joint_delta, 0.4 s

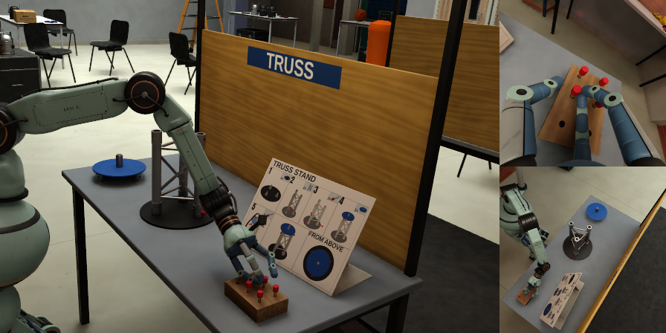R joints 39 62 85 -98 47 -119, 345 -571 786, -18 -85 -49, -98 21 -1, 21, tips 0 -41 147, 7 3 148, -6 2 147. Torso joints 258. Base. Camera -548 -1309 1484, 70 63 -33, 68 -73 6

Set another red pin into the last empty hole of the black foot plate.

R500500500499500500481t500509500i497500499m503500499
